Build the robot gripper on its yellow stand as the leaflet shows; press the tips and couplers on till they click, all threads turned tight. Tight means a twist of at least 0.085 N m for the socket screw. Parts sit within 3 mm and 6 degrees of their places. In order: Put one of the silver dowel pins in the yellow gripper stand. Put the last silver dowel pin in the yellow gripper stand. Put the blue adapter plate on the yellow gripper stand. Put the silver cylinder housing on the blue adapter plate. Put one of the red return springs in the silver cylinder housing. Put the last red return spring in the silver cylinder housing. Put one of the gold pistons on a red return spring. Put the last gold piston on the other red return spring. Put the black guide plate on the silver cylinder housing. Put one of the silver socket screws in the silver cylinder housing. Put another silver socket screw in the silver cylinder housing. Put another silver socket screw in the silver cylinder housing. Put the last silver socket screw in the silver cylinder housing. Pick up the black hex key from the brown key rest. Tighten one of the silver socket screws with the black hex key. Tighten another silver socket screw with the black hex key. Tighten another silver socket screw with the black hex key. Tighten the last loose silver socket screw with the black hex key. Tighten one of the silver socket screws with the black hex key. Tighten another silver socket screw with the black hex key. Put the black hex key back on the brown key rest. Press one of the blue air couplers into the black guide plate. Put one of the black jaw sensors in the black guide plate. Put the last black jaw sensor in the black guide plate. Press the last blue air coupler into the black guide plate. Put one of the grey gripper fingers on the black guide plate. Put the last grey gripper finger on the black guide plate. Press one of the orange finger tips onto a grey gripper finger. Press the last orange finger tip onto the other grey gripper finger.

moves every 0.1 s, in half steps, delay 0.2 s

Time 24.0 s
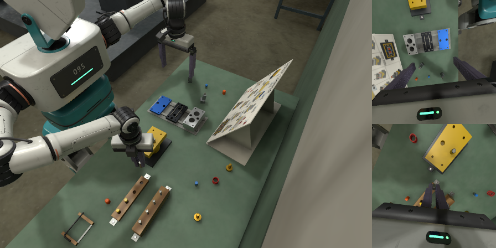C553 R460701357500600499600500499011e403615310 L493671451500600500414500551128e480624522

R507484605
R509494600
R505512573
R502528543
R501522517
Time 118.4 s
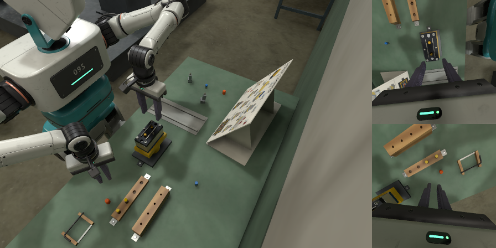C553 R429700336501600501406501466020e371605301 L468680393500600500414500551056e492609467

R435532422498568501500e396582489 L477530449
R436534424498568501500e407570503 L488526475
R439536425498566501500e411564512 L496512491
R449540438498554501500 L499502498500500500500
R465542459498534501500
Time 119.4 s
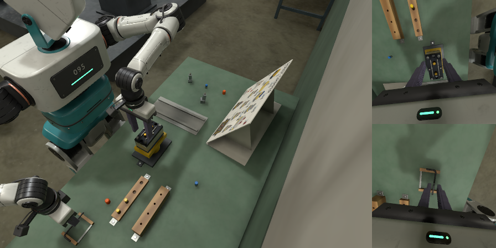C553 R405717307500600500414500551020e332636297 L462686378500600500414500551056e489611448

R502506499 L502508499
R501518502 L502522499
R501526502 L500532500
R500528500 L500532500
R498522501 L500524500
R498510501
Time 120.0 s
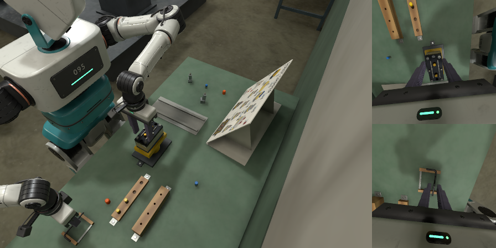C553 R405720307500600500414500551020e333636297 L462690378500600500414500551056e489613447

R500502500499500498500 L500502500
L500500500
R500500500500500500480
hold
hold
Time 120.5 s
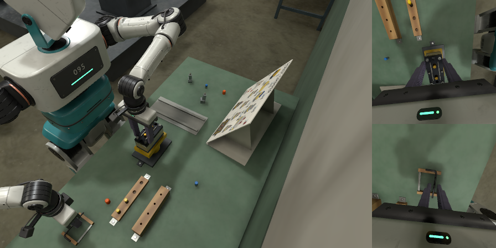C553 R405723308500600500414500551020e333636297 L462693378500600500414500551056e490614447

hold
hold
hold
hold
hold
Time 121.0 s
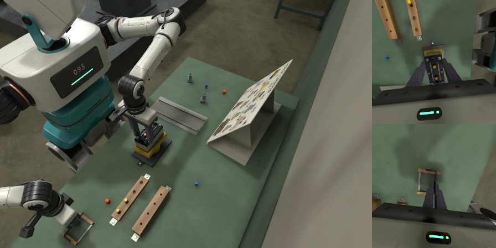C553 R405723308500600500414500551005e333636297 L462693378500600500414500551056e490614447

R500478500 L476500480
R500456500500498500500 L456500463
R503444503503490497500 L479500464
R508444507506480495500 L505500478499502503497
R512452512509472491500 L534500511
R515464513508468490500 L544500537
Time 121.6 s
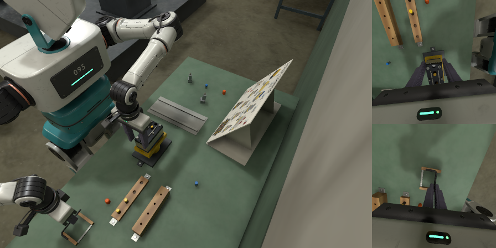C553 R406714308502600501411501546005e331636298 L458693372501600501414500551056e487614440

R515472513508466490500 L522500538
R517476512508466490500 L495500522
R516478510508466488500 L469500490
R512480512507466486500 L459500464
R513482514507468486500 L477498460
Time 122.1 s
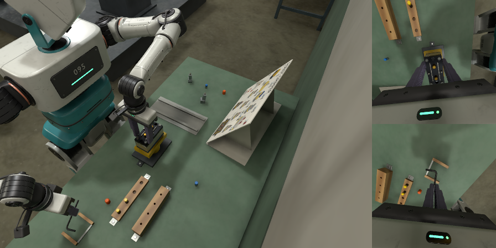C553 R410705311510599511402508517005e328636299 L461693378500600500414500551055e490615447

R513482514506468484500 L505500478
R515482513506468484500 L531500510
R515482513506468484500 L542500538
R515484513503468483500 L525500539
R515484513502468481500 L495500522e502488514
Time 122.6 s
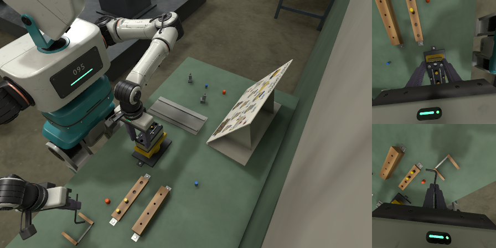C553 R413699315519596521403522487005e326637300 L460693374499600500414499551056e488616442

R514486511502468481500 L466500489e485484478
R514484511502468481500 L458500462e478496453
R514484511502468481500 L477500460e484504461
R512484512502470479500 L505500478
R513484514501470478500 L534500511
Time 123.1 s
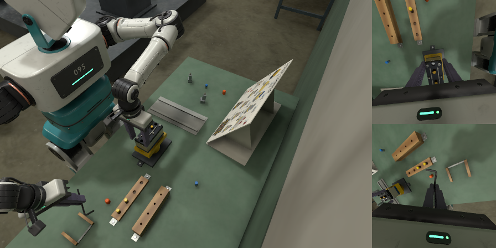C553 R418695318527591530417538460005e324638301 L458693373501600500414501551056e488614443

R515484513501470478500 L542500538
R515484513500470480500 L525500539
R517484512499472478500 L495500522
R514484511498472477500 L466500489
R512484512500472476500 L456498463
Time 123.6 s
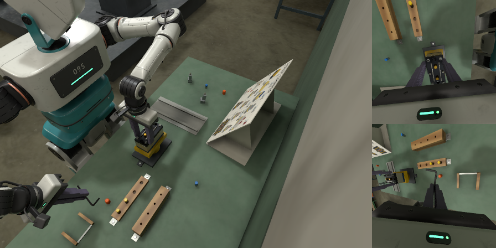C553 R421691322534585540441552439005e323638301 L462693378500600500414500551054e490615447

R512484512497472475500 L478498462
R512484512497472475500 L505498478
R513482514497474475500 L534500511
R515482513497474475500 L541500536
R515482513496476473500 L524500537
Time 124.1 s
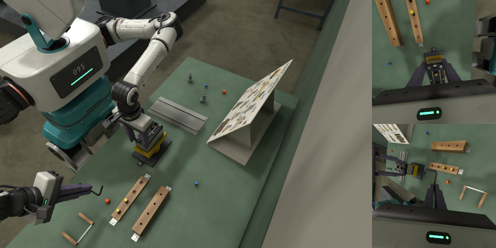C553 R425686325542577548472561426005e322639302 L459693372500600500414500551055e487615441

R516484510495476474500 L495500522
R513484509494476472500 L469500490
R512482512496476471500 L459500464
R512482512496478471500 L477500460
R512484512494478472500 L505500478
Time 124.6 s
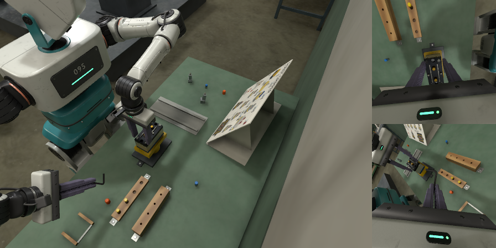C553 R429682328548568555506560420005e322639302 L460693376501600500414501550056e489615446

R512482512493478470500 L532500512e510500522
R514482511493480470500 L542500538e520496548
R514482511493482470500 L525498539e514494540
R515484513492482468500 L495498522
R514484511492482468500 L466500489
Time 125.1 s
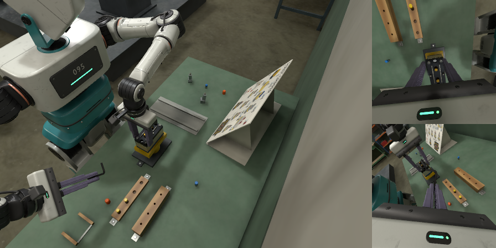C553 R432677332554557562538549422005e322639302 L462693377499600500414499551056e489615445

R511482510492482468500 L458500462
R511482510492482468500 L477500460
R510482511490484469500 L505500478
R512482512489486467500 L534500511
R514482511491486467500 L542500538
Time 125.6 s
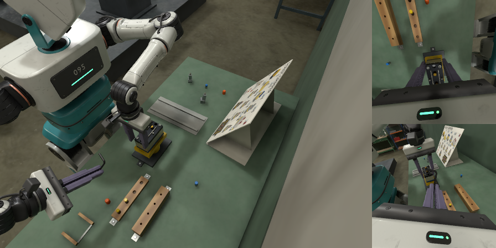C553 R436672335558546567563528427005e322639301 L458693372500600500414500551054e487615441

R514482511491486467500 L525500539
R513484509490488469500 L495500522
R507490506493492481500 L466500489
L458500462
L477498460
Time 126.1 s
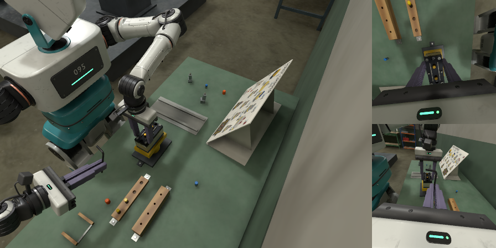C553 R439668338561535571575501434005e323639301 L461693378500600500414500551055e490615447

L506500480
L534500511
L541500536e519496546
L523500540
L495500522
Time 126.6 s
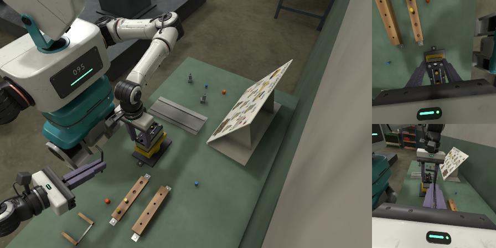C553 R439667338561534571576500435005e323639301 L461693374499600500414499551057e488616442

L468500488
L458500462
L476498458
L503498474
L530500508
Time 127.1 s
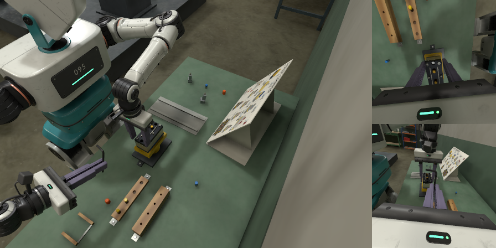C553 R439667338561534571576500435005e324639301 L458693374501600500413501550056e488614443

L541502536
L525500539
L496500524
L469500490
L459500464
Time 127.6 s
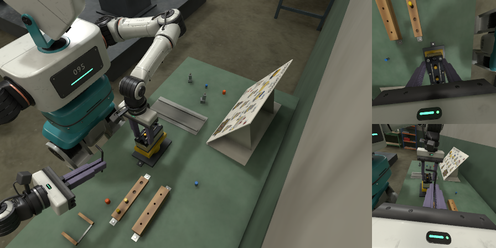C553 R439667338561534571576500435005e323639301 L462693378500600500414500551054e490616447

L477500460
L504500476
L531498510
L544500537e518494544
L529500539
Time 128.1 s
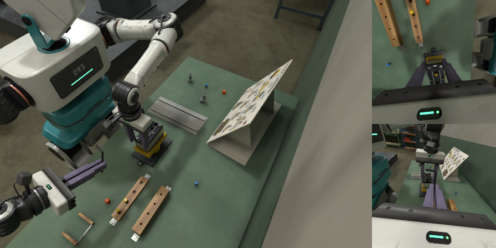C553 R439667337561534571576500435005e324639301 L459693372500600500414500551055e487616441

L508500523
L501500511
hold
hold
hold
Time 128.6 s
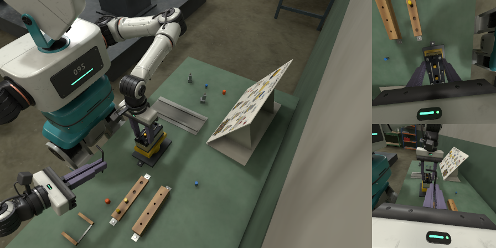C553 R439667338561534571576500435005e324639301 L462693378500600500414500551054e490615448

L512498521
L525498544
L539498566
L547500578
L542502571
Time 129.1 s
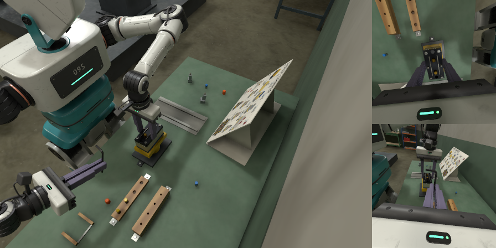C553 R439667338561534571576500435005e324639301 L466693385500600500414500551054e492615453

L531502554
L517500527
L504500509
hold
hold
